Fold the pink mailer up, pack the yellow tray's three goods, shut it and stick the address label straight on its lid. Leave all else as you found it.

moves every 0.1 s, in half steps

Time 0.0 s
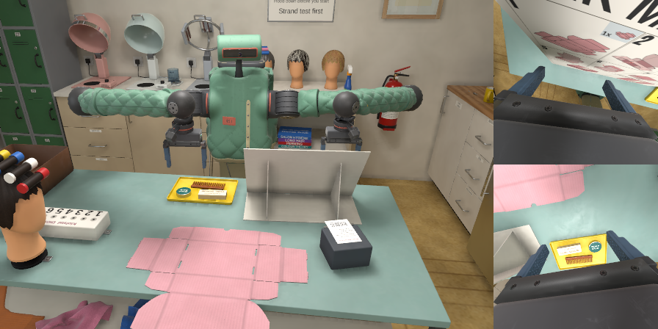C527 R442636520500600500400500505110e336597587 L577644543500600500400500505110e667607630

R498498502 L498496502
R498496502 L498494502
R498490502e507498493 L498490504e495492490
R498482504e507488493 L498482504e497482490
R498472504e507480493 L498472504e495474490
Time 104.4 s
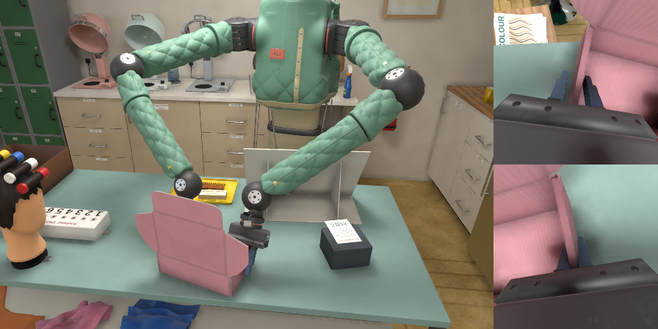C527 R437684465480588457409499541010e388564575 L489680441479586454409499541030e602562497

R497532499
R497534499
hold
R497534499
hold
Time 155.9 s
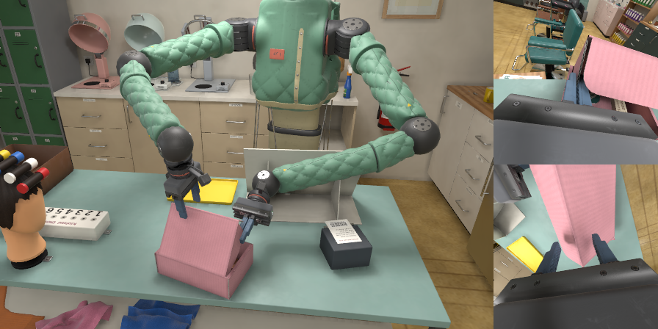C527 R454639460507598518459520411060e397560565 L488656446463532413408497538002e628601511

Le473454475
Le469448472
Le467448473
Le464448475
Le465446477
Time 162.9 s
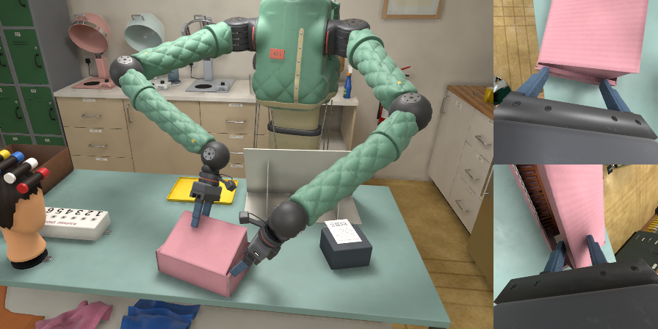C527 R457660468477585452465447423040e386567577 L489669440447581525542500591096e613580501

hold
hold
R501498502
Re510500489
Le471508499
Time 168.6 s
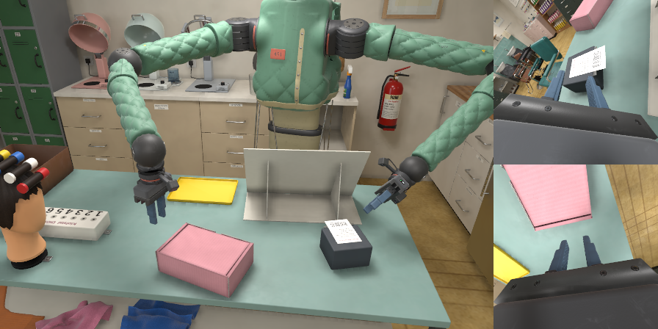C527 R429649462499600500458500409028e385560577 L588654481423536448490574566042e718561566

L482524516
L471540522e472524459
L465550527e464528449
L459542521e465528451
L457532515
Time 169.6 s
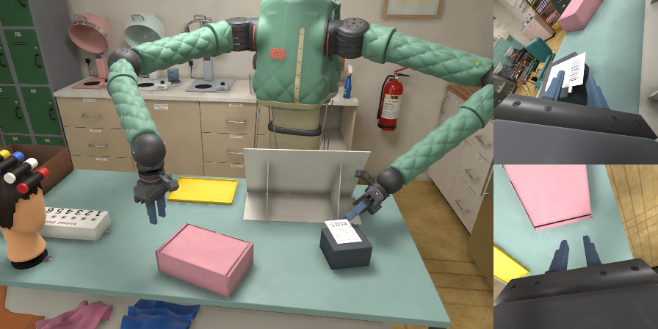C527 R429649462499600500458500409028e385560577 L571667485423536448490575566042e707569552

L493488500500500500476
L499486498
L500484493500498500490
L499490491
L497494492500500500491
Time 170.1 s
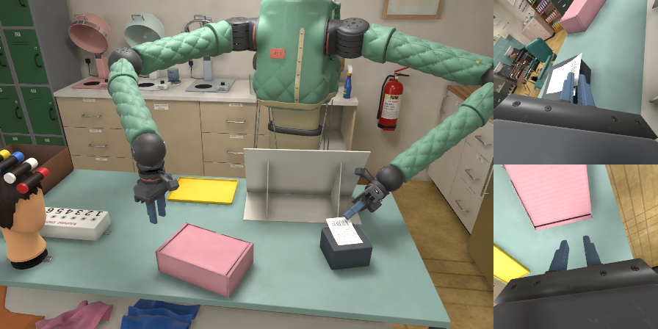C527 R429649462499600500458500409028e385560577 L571664484423536448490574566000e707568552

L498492497
L501494502
L500500504
hold
hold
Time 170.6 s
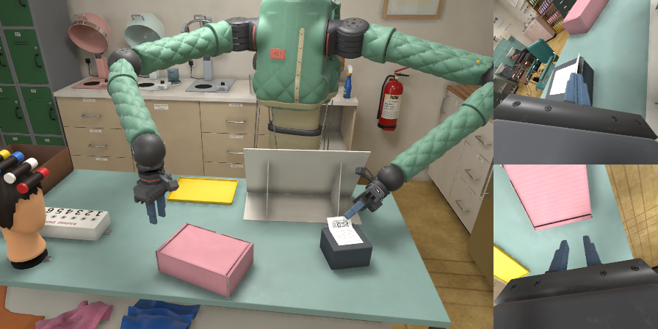C527 R429649462499600500458500409028e385560577 L571663483423535447490575566000e707568552

L499500506
L499492503
L500482500
L501470497
L501462494
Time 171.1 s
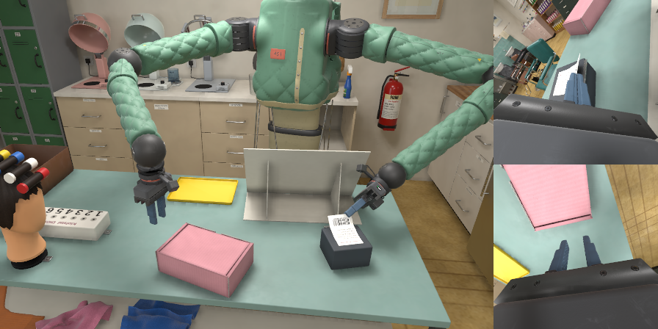C527 R429649462499600500458500409028e385560577 L571659482423536448490574566000e708566553

L500460496
L500458496
L499450494
L500446493
L499454494
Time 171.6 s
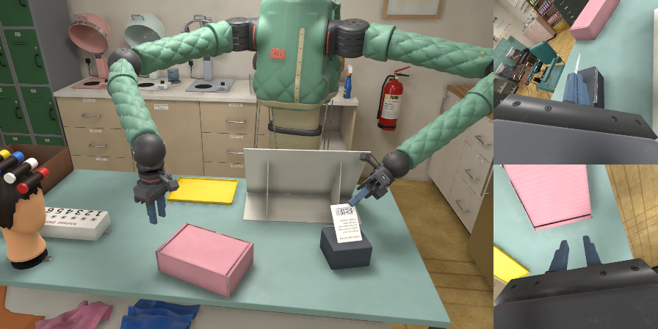C527 R429649462499600500458500409028e385560577 L572648480423536448490574566000e711561556

L498464497
L498480501
hold
hold
hold
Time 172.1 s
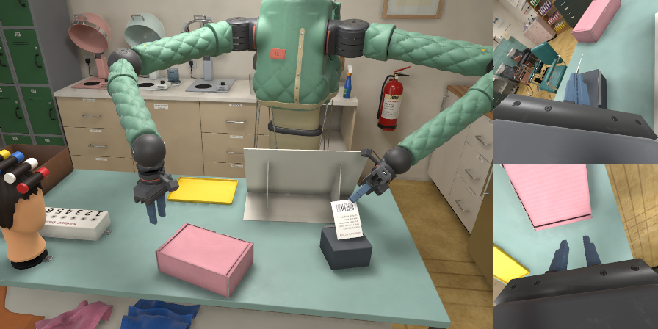C527 R429649462499600500458500409028e385560577 L572645479423536448490574566000e712559557

hold
hold
L499496503
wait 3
L496492500498504501500
L492488498499508503500
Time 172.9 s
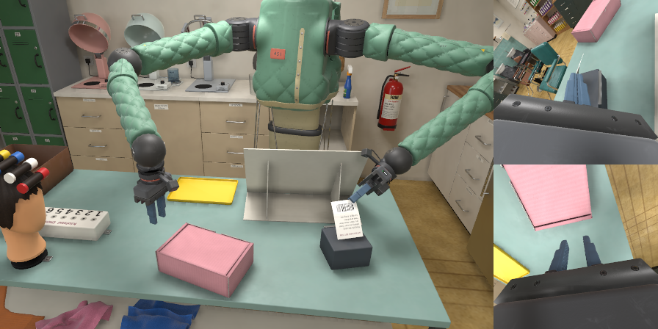C527 R429649462499600500458500409028e385560577 L572645479422536449490574566000e712560557

L492486498499512503500
L493486500499512503500e496520498
L494488499499510503500e493516493
L492486498499510503500
L492488498498510501500
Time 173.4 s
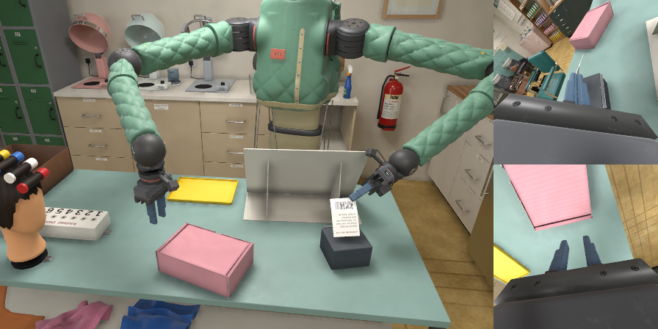C527 R429649462499600500458500409028e385560577 L571642478417534456495574567000e713563559

L482488494499512503500e477486463
L468488489499514503500e464482445
L457488484500518504500e453480432
L448486476499520506500e442476421
L435486472499524506500e426470407
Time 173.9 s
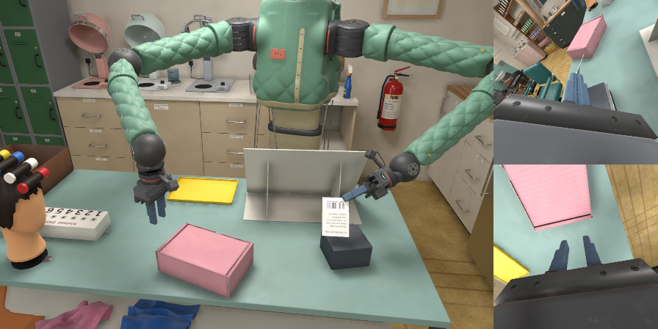C527 R429649462499600500458500409028e385560577 L563640473410530469502575566000e705558547

L427486473499524506500
L423490475499522506500
L418490478499516503500
L412492479498510501500
L410494483
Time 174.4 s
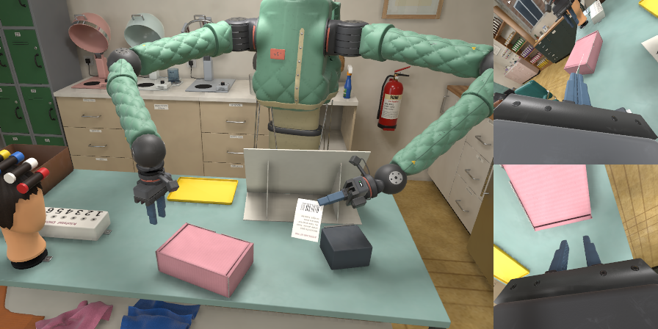C527 R429649462499600500458500409028e385560577 L542638465405527484510575565000e687554528

L407498487501504502500e417522438
L405500491501504502500e413516439
L404500489e410520443
L402500490498502501500
L404498489498504501500
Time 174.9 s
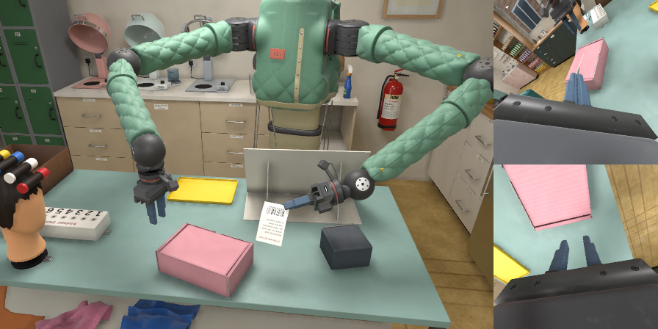C527 R429649462499600500458500409028e385560577 L517638461404525487511576565000e669559516

L402500490500504500500
L404498489500502500500
L404500489500502500500
L404498489498504501500
L407498490e395512464
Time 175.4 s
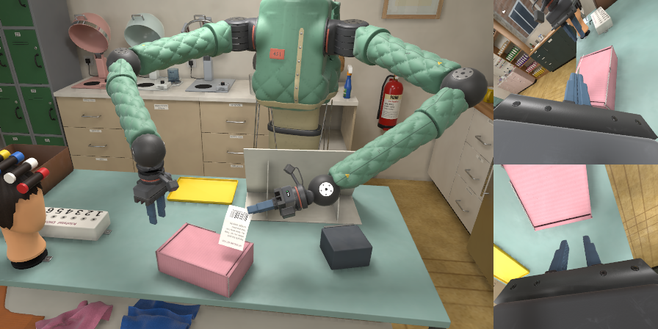C527 R429649462499600500458500409028e384559577 L491639457404525491514576564000e648564506

L409500493500502500500e392510466
L416504498500502500500e404514475
L428508505e416522482
L439514512e426528487
L448516518e433532490
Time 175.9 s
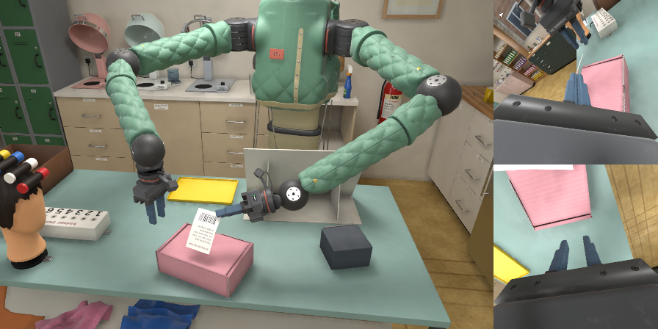C527 R429649462499600500458500409028e384559577 L470641456403525493515576564000e629568501

L466514517
hold
L500498504
hold
L502498503
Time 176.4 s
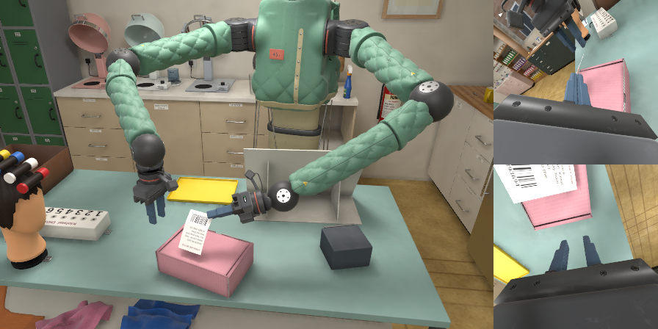C527 R429649462499600500458500409028e384560577 L466643458403525493515576563000e626571501

hold
hold
L504498502
L506498501
hold
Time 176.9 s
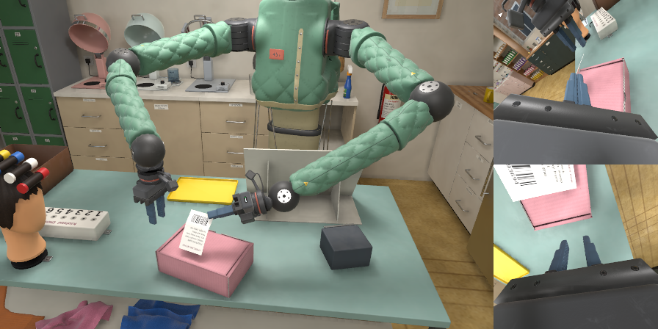C527 R429649462499600500458500409028e384560577 L466643458403525493515576564000e626571501

hold
hold
L498508501500500504500
L496516500500498504500
L498522504502498503500
L500514504
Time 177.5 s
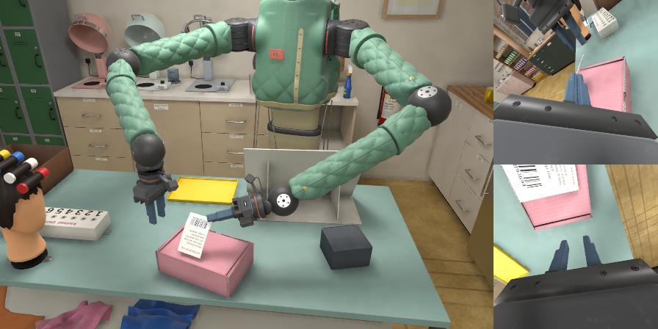C527 R429649462499600500458500409028e384560577 L465647458403523492513576564000e626576502

L505514509
L507512515
L509516518
L510518520
L511520517
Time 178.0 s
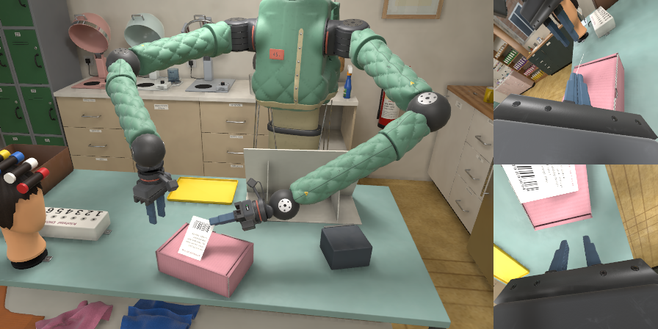C527 R429649462499600500458500409028e384560577 L467651460403522492512576564000e627580503

R504498500 L507522515
R517500497 L506524513
R533504489 L506524513
R554508481e551516450 L505520509
R571510475500502500500 L504520510
